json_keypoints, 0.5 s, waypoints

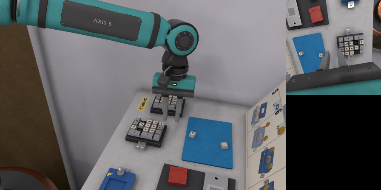R 677 97 83, -4 -20 -98, -98 17 0, 23. Camera 623 -497 566, -4 82 -57, 100 3 -1
{"arm": {"points": [681.7, 121.3, 200.1, 698.2, 93.2, 82.6, 655.8, 100.6, 82.8]}}

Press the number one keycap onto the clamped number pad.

{"arm": {"points": [822.0, 98.7, 185.2, 845.5, 75.1, 67.9, 802.7, 71.9, 67.8]}}
